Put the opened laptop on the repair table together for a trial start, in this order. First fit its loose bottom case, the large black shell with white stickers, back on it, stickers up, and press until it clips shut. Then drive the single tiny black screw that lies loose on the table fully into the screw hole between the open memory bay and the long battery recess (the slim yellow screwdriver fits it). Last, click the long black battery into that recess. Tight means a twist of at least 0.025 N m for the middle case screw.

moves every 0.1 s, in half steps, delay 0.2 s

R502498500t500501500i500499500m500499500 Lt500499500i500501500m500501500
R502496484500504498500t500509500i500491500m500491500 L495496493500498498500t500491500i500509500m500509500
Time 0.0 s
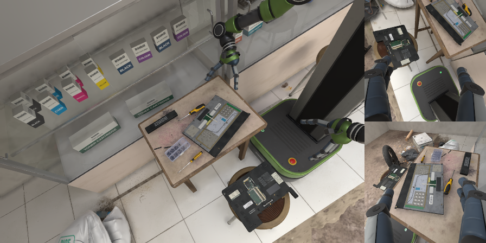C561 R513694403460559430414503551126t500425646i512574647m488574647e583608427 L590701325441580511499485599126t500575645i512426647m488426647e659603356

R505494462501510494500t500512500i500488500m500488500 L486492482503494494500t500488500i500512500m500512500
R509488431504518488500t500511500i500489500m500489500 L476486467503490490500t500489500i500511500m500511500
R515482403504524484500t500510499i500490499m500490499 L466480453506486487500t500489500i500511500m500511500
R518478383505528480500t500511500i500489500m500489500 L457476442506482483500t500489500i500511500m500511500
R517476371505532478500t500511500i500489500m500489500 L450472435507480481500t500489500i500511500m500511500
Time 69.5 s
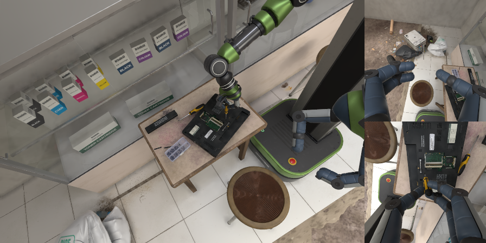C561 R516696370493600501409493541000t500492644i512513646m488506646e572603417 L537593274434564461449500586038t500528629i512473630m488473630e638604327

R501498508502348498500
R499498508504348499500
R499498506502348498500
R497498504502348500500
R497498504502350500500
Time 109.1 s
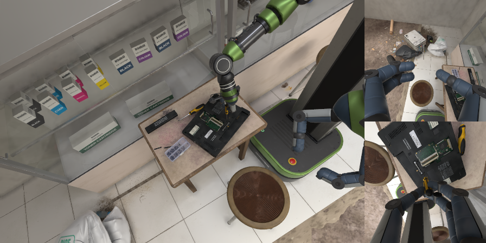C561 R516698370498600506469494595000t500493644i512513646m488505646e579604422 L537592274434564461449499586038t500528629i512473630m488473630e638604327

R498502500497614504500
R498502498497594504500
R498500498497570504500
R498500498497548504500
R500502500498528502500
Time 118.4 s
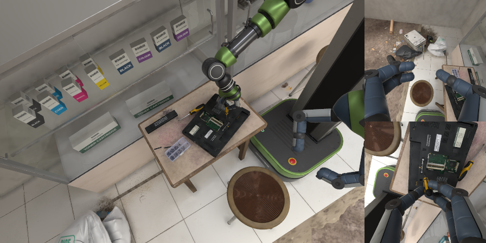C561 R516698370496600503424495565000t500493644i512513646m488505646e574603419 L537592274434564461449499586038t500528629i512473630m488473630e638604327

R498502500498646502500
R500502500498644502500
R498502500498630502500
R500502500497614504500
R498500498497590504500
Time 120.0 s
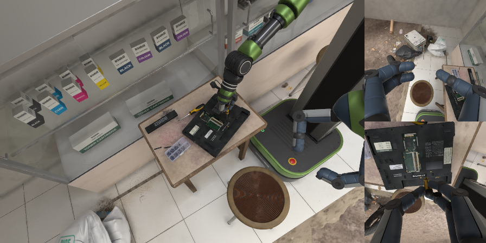C561 R515698370501600504566496575000t500493644i512513646m488505646e589604428 L537593274434564461449499586038t500528629i512473630m488473630e638604327

R504494501500468500500
R504496501500446500500
R504498501500420500500
R504498499500398500500
R504498499498380500500t500509496
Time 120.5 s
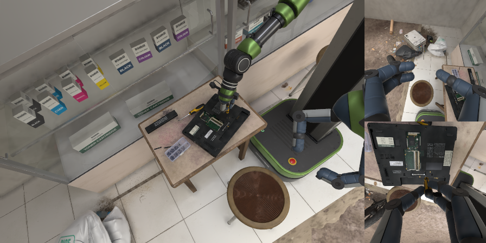C561 R516697370501600505554495584000t500492645i512513646m488505646e589604428 L537592274434564461449499586038t500528629i512473630m488473630e638604327

R504498499498364500500t500511495i500486494m500496498
R502496500496354499500t500512494i500485494m500495498
R504498503498348498500t500513493i500484493m500494497
R503498504498346498500
R505498505500346498500t500512494
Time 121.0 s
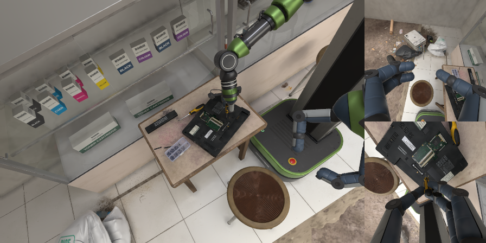C561 R517697370496600504463495593000t500493644i512513646m488505646e579604422 L537593274434564461449500586038t500528629i512473630m488473630e638604327

R503498506500346498500
R503498506502346498500
R501498508502346498500
R501496508502346498500
R501498508504346499500
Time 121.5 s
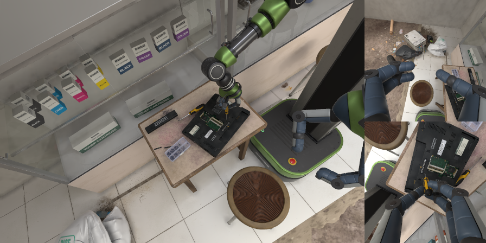C561 R517697371494600498401495510000t500493644i512513646m488505646e567601414 L537593274434564461449500586038t500528629i512473630m488473630e638604327

R499498506504346499500
R497498506504346501500
R496498503502346500500
R497498504502346500500
R496498501502346500500
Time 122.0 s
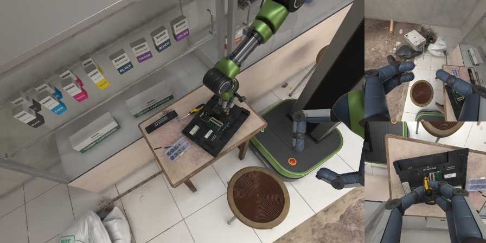C561 R516697371498600495437495423000t500493644i512513646m488505646e566600409 L537593274434564461449500586038t500528629i512473630m488473630e638604327

R498498502502346502500
R498498500502346502500
R498498500500346502500
R498498498500346502500
R498498498500346502500
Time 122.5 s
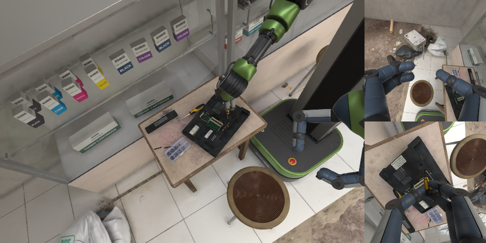C561 R515697371504600497549495413000t500493644i512513646m488505646e576603416 L537593274434564461449499586038t500528629i512473630m488473630e638604327

R501498496498346502500
R501498496498356502500
R501498496497372504500
R499500496496396503500
R498500498496418503500
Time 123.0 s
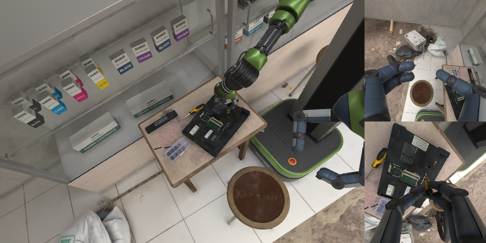C561 R515697371507600502599494492000t500493644i512513646m488505646e584604424 L537592274434564461449499586038t500528629i512473630m488473630e638604327

R496500497496438503500
R498500500498456502500
R500500500498470502500t500508497i500487495m500499500
hold
hold
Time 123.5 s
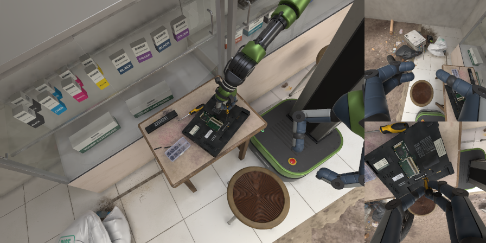C561 R515697370503600504588495548000t500493644i512513646m488505646e588604428 L537593274434564461449499586038t500528629i512473630m488473630e638604327

Rm500498499
hold
hold
hold
hold
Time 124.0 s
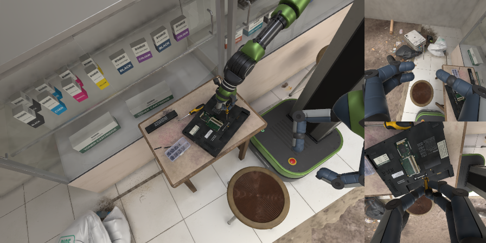C561 R515697370503600503584496554000t500492645i512513646m488505646e588604428 L537593274434564461449499586038t500528629i512473630m488473630e638604327

R502500500
R502500498
R500502498
R500502498
R502504500
R502504500
R502504500
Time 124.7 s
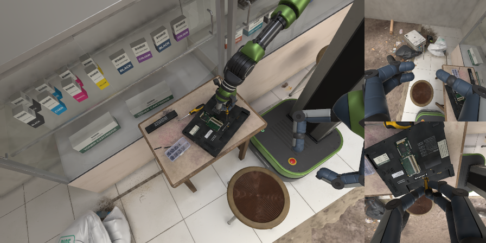C561 R515697370503600503584496554000t500492645i512513646m488505646e588604428 L537593274434564461449499586038t500528629i512473630m488473630e638604327

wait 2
R502502502
hold
Rt500510496
Rt500511495i500486494m500497499
Rt500512494i500485494m500495498
Rt500513493i500484493
hold
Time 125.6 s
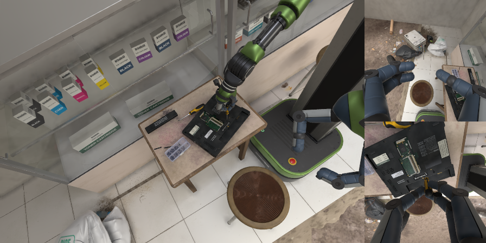C561 R515698369503600503584496554000t500493644i512514646m488505646e588604427 L537593274434564461449499586038t500528629i512473630m488473630e638604327

Rt500512494
hold
R502500502500512500500
R503500506500534502500
R505500509498562502500
R503500508498586502500
R501500506500604502500
R497500506502622502500
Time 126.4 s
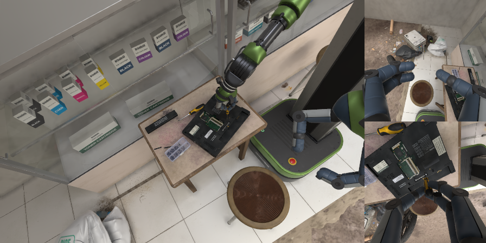C561 R516698370504600502596496529000t500493644i512514646m488505646e588604427 L537592274434564461449499586038t500528629i512473630m488473630e638604327

R497500506502636502500
R497500506502644502500
R499500506504648503500
R501500504504648503500
R503500504504650501500
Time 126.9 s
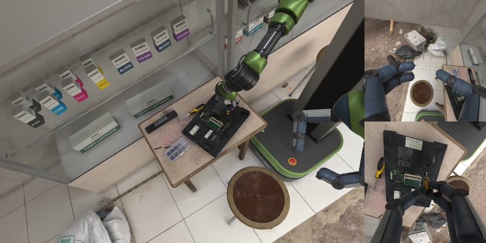C561 R515698371504600498581496441000t500493644i512513646m488505646e580604419 L537593274434564461449499586038t500528629i512473630m488473630e638604327

R505500505504650501500
R505500505502650498500
R507500505502648498500
R505500505503648496500
R506500503503648496500
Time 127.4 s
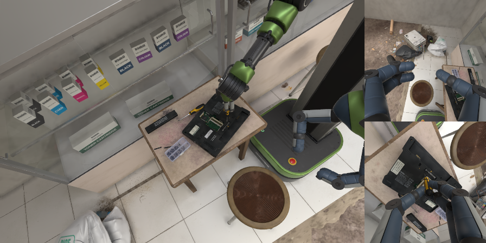C561 R516698371500600496489496401000t500493644i512513646m488505646e569601409 L537593274434564461449499586038t500528629i512473630m488473630e638604327

R506500501503650496500
R506500499500650498500
R506500499500650498500
R506500499500650498500
R504500499498650498500
